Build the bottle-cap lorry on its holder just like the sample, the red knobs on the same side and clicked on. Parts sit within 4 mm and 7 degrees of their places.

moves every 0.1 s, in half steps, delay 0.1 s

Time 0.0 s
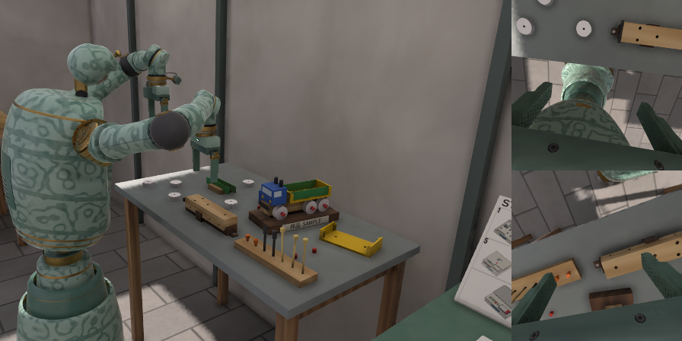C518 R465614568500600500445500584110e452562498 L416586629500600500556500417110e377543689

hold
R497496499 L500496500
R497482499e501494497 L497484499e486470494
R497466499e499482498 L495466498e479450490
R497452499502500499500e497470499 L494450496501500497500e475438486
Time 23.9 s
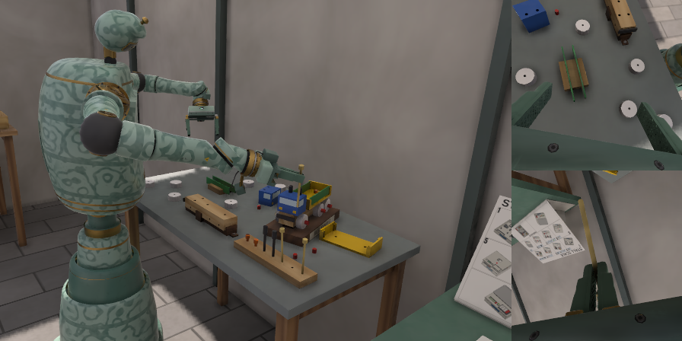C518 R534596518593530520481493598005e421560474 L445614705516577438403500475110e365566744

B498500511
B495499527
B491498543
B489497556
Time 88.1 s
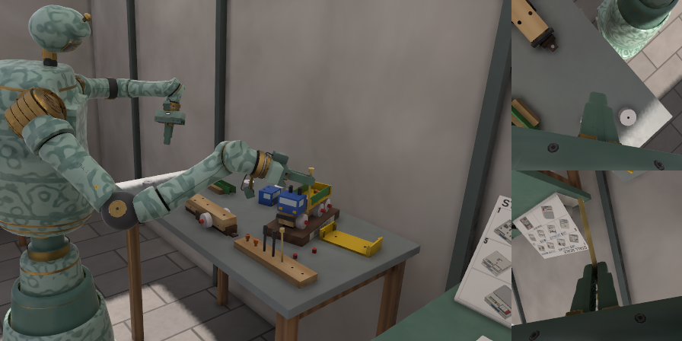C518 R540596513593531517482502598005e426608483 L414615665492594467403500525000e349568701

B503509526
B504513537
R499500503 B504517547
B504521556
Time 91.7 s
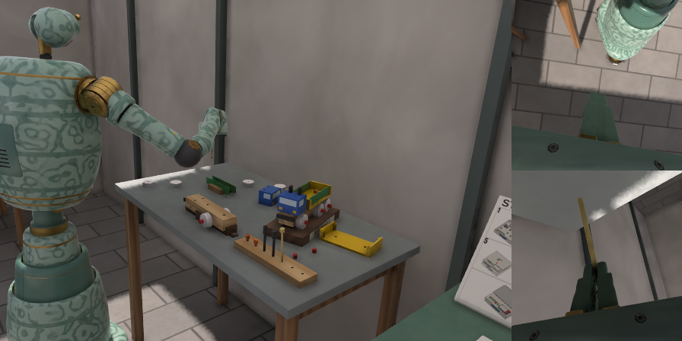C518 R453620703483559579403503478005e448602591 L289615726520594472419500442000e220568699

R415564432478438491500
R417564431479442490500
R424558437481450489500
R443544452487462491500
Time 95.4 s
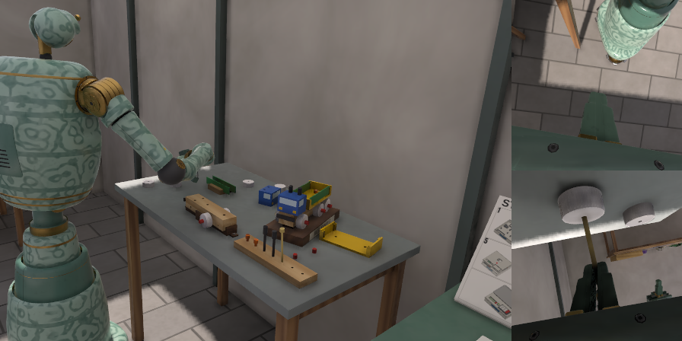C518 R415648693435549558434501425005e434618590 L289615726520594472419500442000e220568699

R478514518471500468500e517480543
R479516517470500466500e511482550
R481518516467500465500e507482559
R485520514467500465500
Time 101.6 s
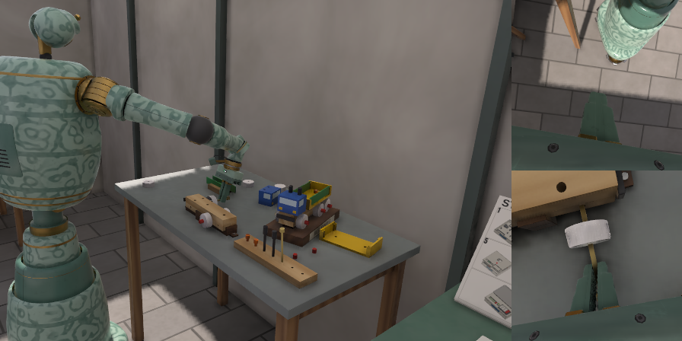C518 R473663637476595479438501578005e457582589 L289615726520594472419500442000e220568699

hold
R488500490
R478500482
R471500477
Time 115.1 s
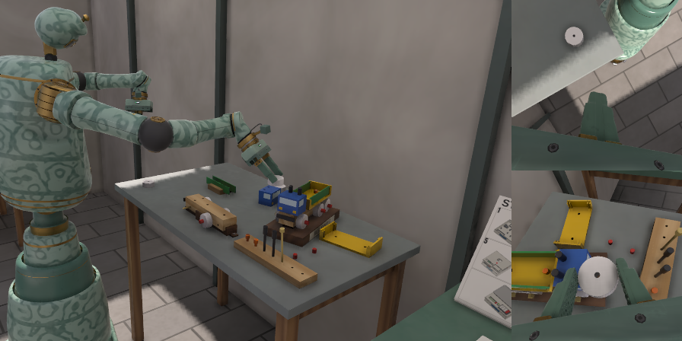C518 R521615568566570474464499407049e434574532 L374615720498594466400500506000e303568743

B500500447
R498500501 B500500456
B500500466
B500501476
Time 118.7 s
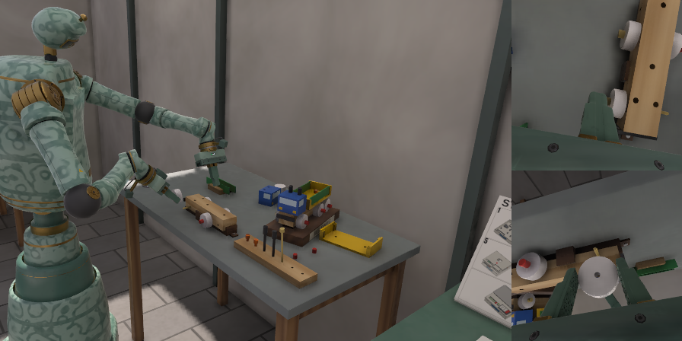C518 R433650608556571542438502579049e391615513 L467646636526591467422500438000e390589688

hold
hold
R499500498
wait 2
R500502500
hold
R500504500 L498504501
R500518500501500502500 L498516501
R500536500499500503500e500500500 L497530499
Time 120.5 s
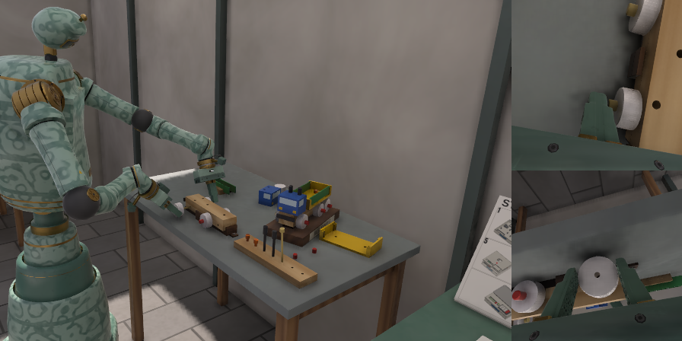C518 R434663608554573543438501578049e390617515 L466663635526591467422500438000e388596682

R500502500 L500500500
hold
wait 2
R501500502 L499500498
R504500505 L496500497
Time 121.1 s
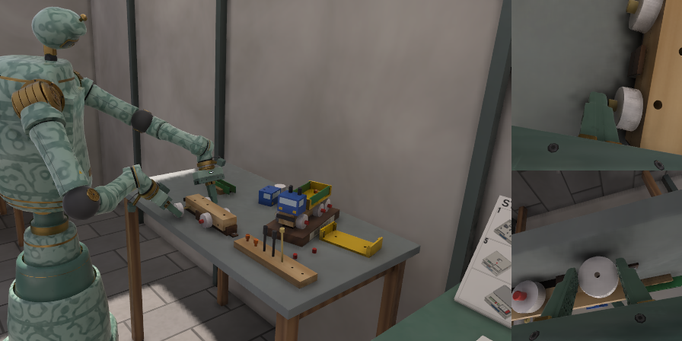C518 R434663608554573542438501578049e390617515 L466663635526591467422500438000e388597682

R508500507499502498500 L496500497
R508500507 L497502499
R506500508
R508500507
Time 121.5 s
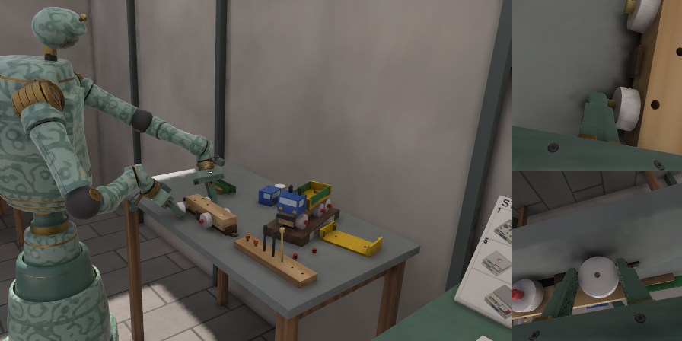C518 R436663609555572542438502579049e390618516 L465663634526591467422500438000e388597682

R507500505
R504500505
hold
hold
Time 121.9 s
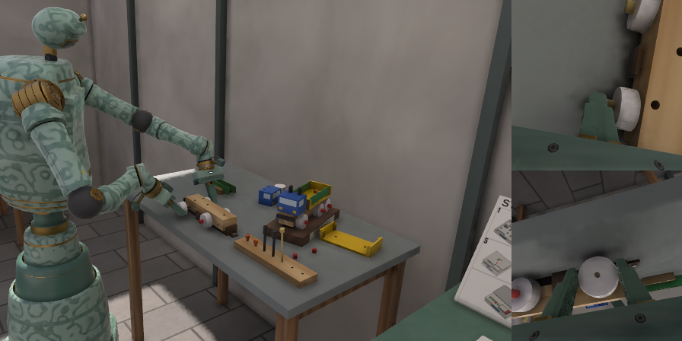C518 R437663611555572542438502579049e391618518 L465663634526591467422500438000e387597682

hold
R504502505
R511502508
R514502511
R514502511
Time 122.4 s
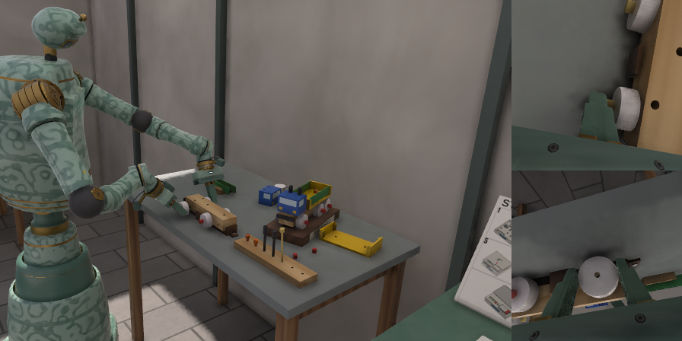C518 R438663612555572542438502579049e392618519 L465663634526591467422500438000e387597682

R513504509
R511502508
R507502505
R502500504500500500511
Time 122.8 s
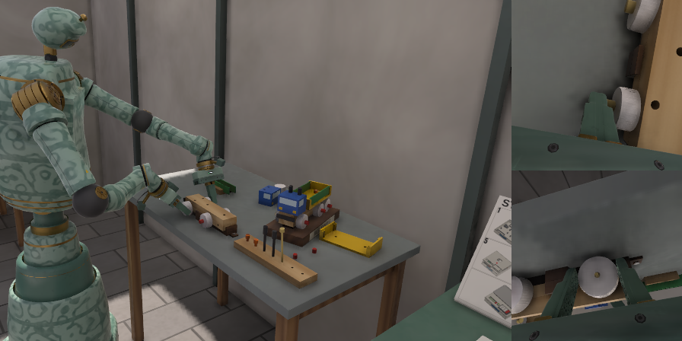C518 R441664614555572542438502579049e393618521 L465663634526591467422500438000e388597682

hold
hold
R499502498
hold
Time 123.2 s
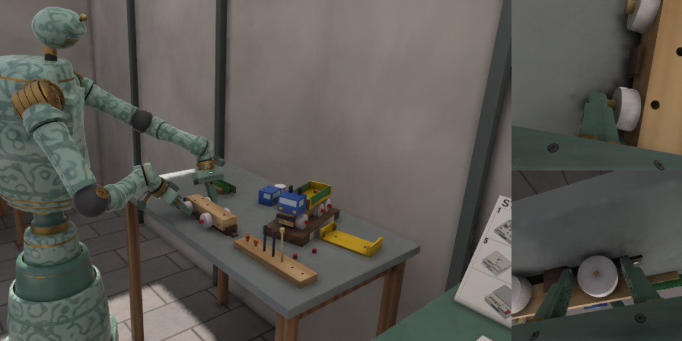C518 R441664614555572542438502579060e393618522 L465663634526591467422500438000e387597682

hold
hold
R490486494 L504488503
R483470484 L507472505
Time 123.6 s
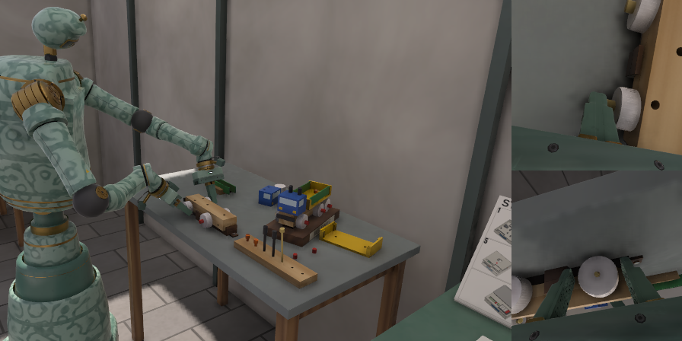C518 R441664614555572542438502579060e393618521 L465663635526591467422500438000e387597682

R486458462500494500500e506468453 L506442508e511470526
R496454442500484500497 L497422513500502500500
R513456422500472500500 L471424536501510502500
R529464410500462500491 L441440562501520502500
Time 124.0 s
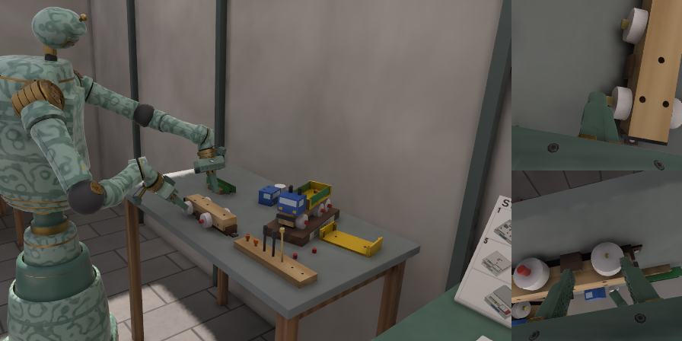C518 R439655605552572546433502574057e394612512 L466650637526591467421500439000e389592687

R536468405500456500500 L423454580501526502500
R535468403500454500494 L418460583502530504500
R533468408502458499500e500390442 L423466576502530504500
R533470417502462499500 L431470568504530503500
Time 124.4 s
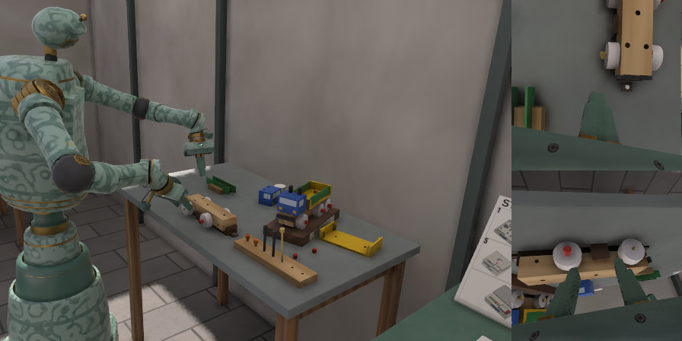C518 R446648585535573558413502550044e395590493 L450640652519591464411500454000e380589708

R532474420502464499493 L434474566504528503500
R533472417503462501500e481476480 L432470569502530504500
R531470413503458501494 L425468575502532504500
R530468407503456501500 L422466581504534503500
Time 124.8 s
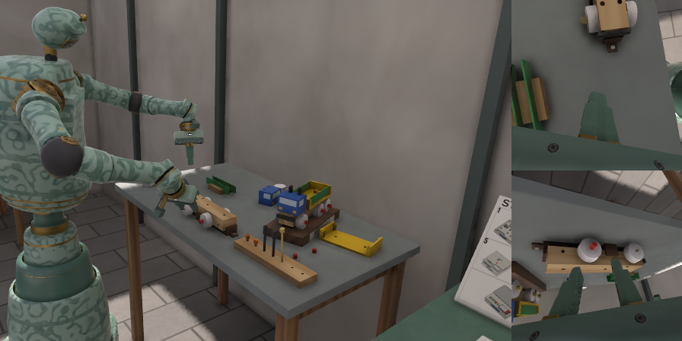C518 R452642568517573566403500525031e393577487 L436634666511592463404500473000e370585721

R533466404502456499500 L417466585504536503500
R533468408502460499500 L415464586503536501500
R527474420502466499500 L414462587503536501500
R519482439500476500500 L414462589504536503500
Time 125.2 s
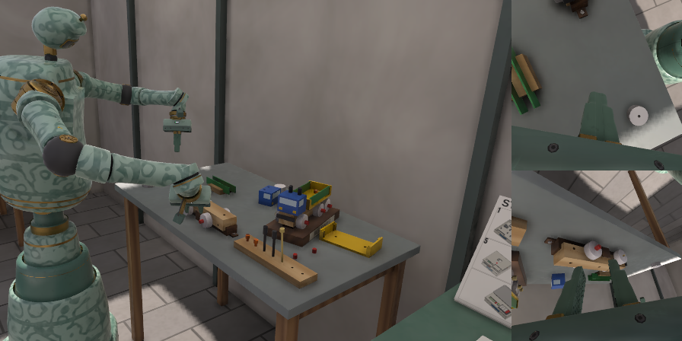C518 R459635549497572570400500496031e394577487 L419626683502593463400501497000e356579734

R514488460498486501500 L418464587504534503500
R508496480 L422468581504530503500
R501500493498498501500 L431470572503524501500
R499502498 L447476555501518502500
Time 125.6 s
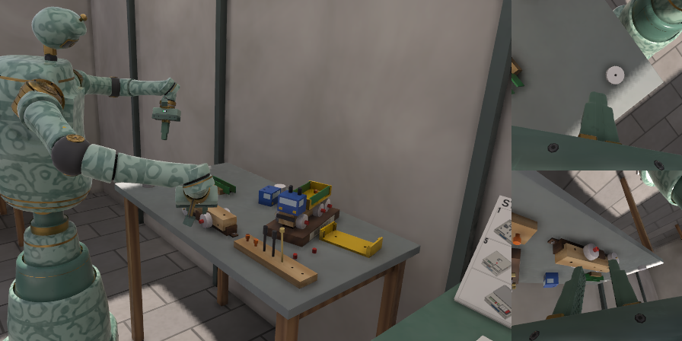C518 R461633541490572569401500487031e398577490 L403618700493594466402500519000e340572741

L464486536501512502500
L482494518
hold
hold
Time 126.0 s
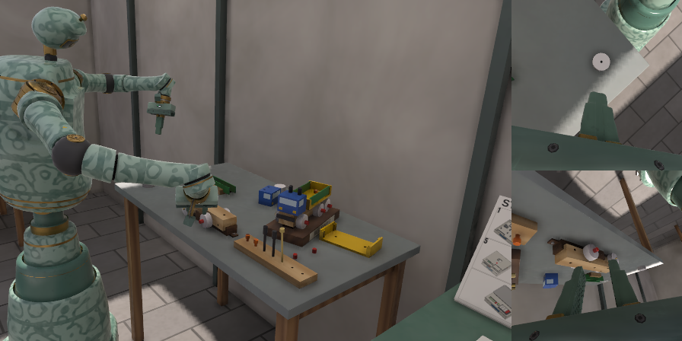C518 R461633541490572569401499486031e398577490 L397615706491594467403500526000e333568743

hold
hold
hold
L500502500
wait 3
B501498501
B504493504
B507486510
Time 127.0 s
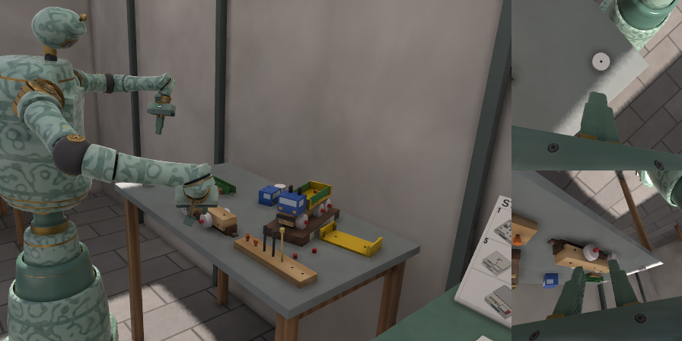C518 R461633541490572569401499486031e398577490 L397615706491594467403500526000e333568743

B511479516
B516471522
B520465527
B522459532
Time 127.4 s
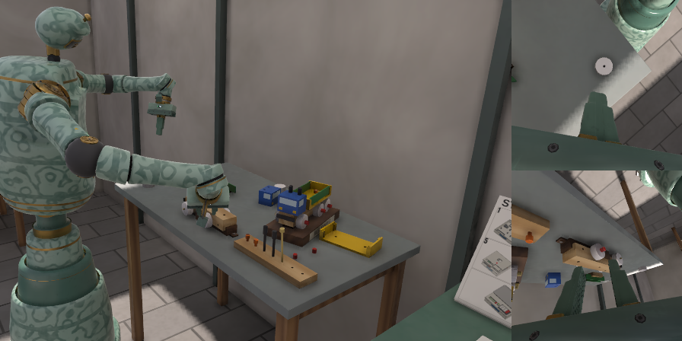C518 R470633540487572568402499482031e409577486 L399615703492594467402500522000e333568737

B525454535
B528450538
B530447540
B531445542
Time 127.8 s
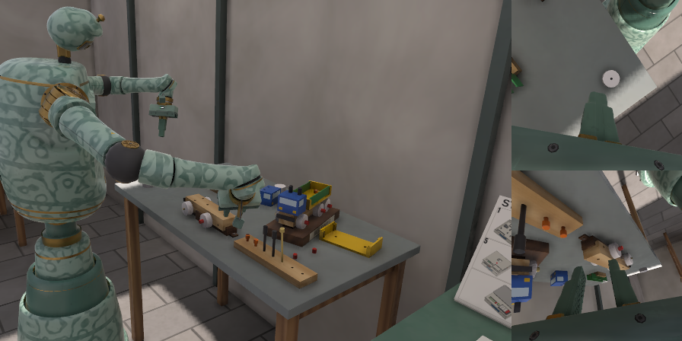C518 R491633540481572567404499473031e435577481 L403615694496594466401500512000e335568722

B532444543
B532444543
B531445542
B529448540
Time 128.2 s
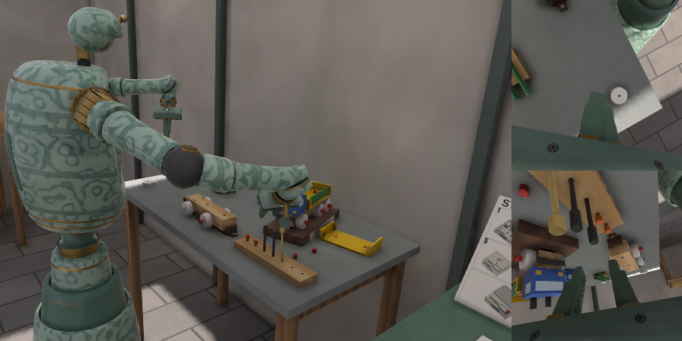C518 R516633543472572564408499461031e469577477 L411615685500594466400500500000e339568704

B527452537
B525456534
B522460530
B518466525
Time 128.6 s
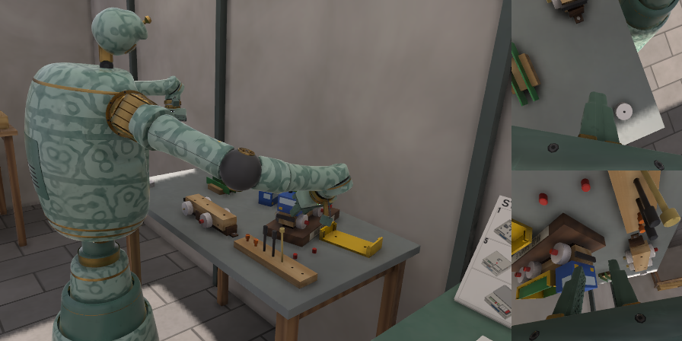C518 R538633548466572560413499451031e498577477 L418615678503594466401499489000e344568689

B514473520
B511481515
B507489509
hold
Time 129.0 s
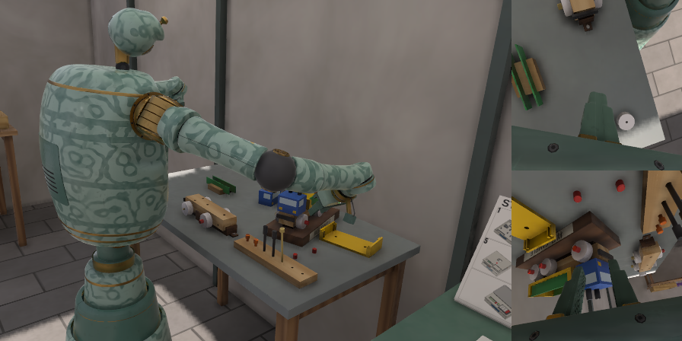C518 R551633551462572558416499446031e515577478 L422615674505594466402499483000e348568680

hold
hold
hold
hold
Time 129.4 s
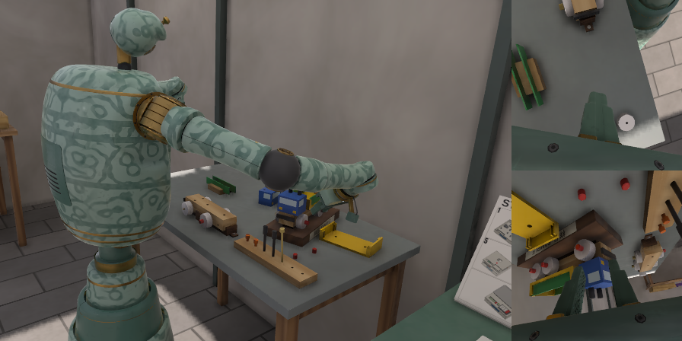C518 R552633552462572558416499445031e516577479 L422615674506594466402500482000e349568680

R499522503
R498546505
R497574508
R498586510
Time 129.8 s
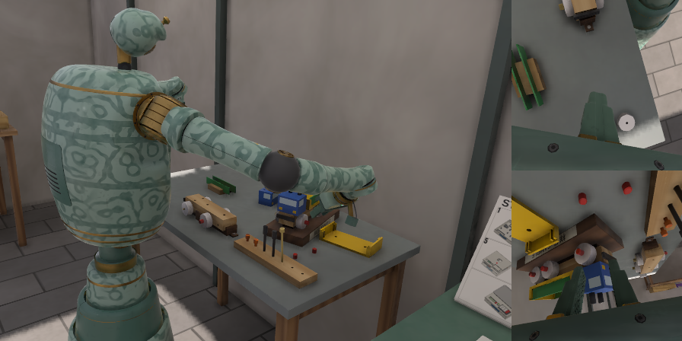C518 R551637553461572558416499445031e516579480 L422615674506594466402500482000e349568680

R495576509500498500500
R496554506
R499528503
hold
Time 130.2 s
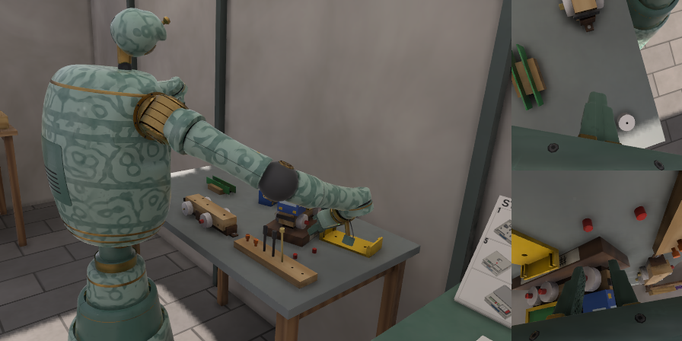C518 R551652554460572557417499444031e516587486 L423615674506594466402499482000e349568680

hold
hold
R500516500
R500532500
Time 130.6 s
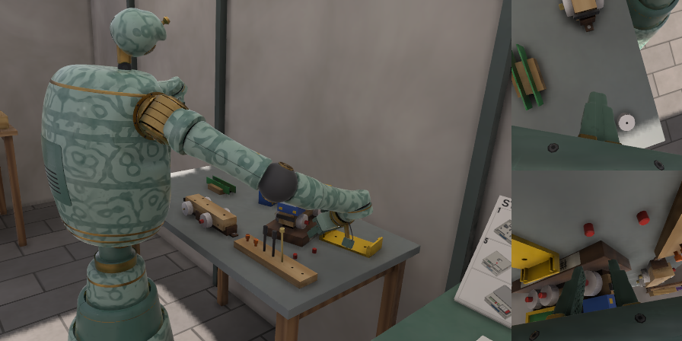C518 R551653554461572557417499444031e516587487 L423615674506594466402500482000e349568680

R500542500
R500544500499502498500
R498538501
R498530501
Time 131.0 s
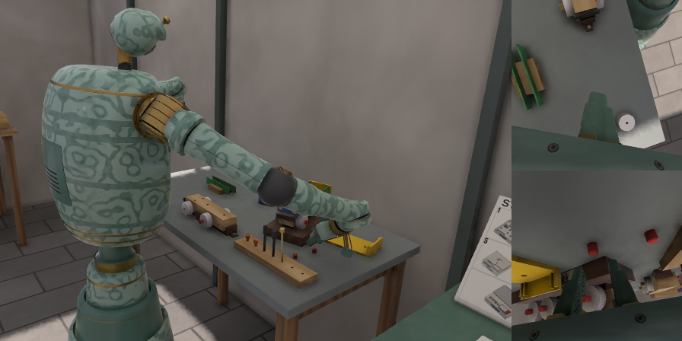C518 R551662554461572557417499445031e516591490 L423615674506594466402499482000e349568680

R500526500500500500500
R500522500e494520514
R500514500
hold
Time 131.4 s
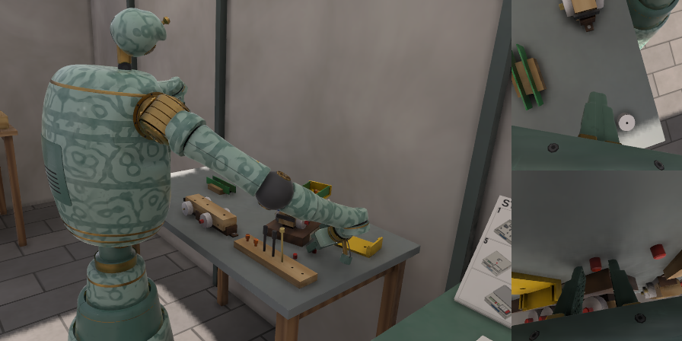C518 R551666555461572557417499445031e515595493 L423615674506594466402499482000e349568680

hold
R500500500500500500469
hold
hold
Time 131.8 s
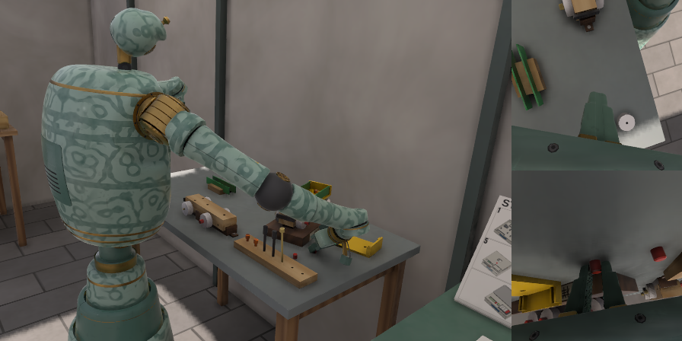C518 R551667554461572557417499445013e514596494 L423615674506594466402499482000e349568680

hold
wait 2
R499484498
R499468498
R499456498
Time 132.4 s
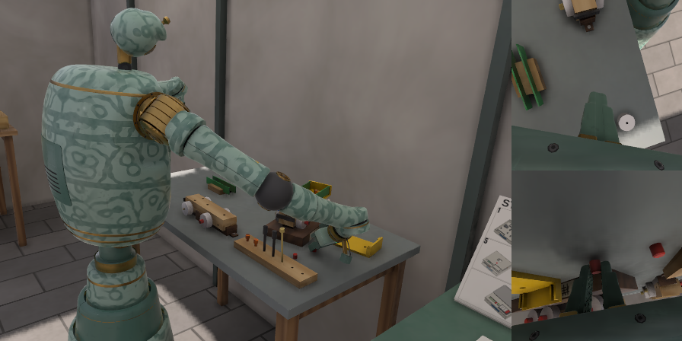C518 R551664554461572557417499445013e515595493 L423615674506594466402499482000e349568680

R497450499
R500434500
R500418500
R499408498
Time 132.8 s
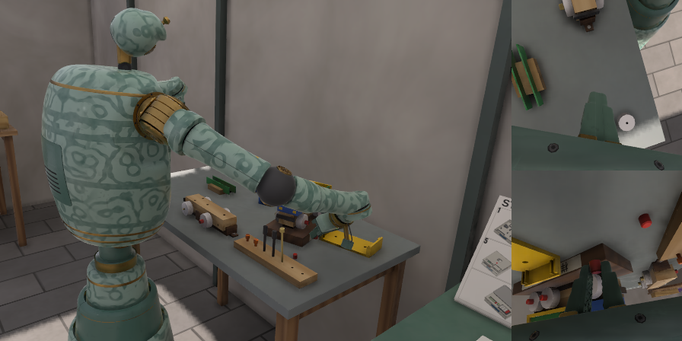C518 R551652555462572557416499445013e515590487 L423615674506594466402499482000e349568680

R499408498
R499426498
R498450501
R498476501
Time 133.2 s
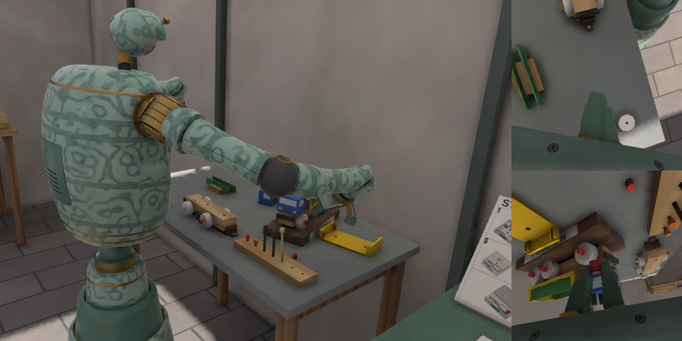C518 R551635554462572557416499445013e516582481 L422615674506594466402499482000e349568680

hold
hold
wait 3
B498502498
B494507493
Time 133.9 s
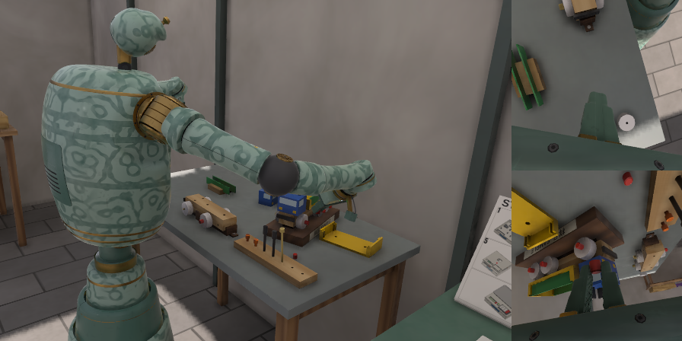C518 R551633555461572558416499445013e516581480 L423615674506594466402499482000e349568680

B490513488
B486519483
B482524478
B479529473
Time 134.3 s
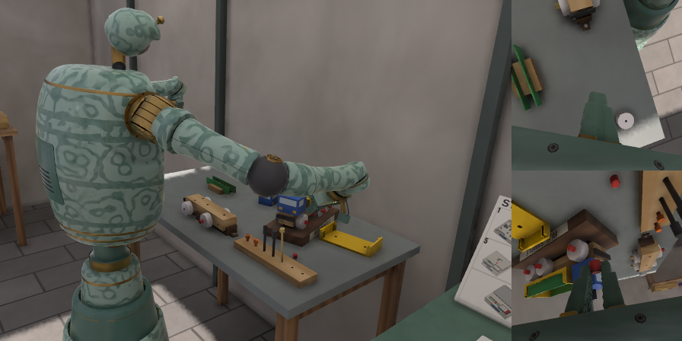C518 R545633551463572559415499448013e508581478 L421615674504594466401499485000e347568682

B476533469
B473536466
B470539463
B469542461
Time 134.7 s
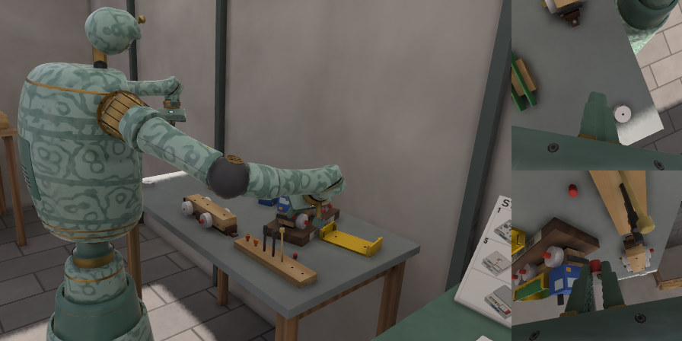C518 R529633543468572562411499455013e485581473 L415615676502594466400499494000e343568691

B468544460
B468544460
B468544459
B469543460
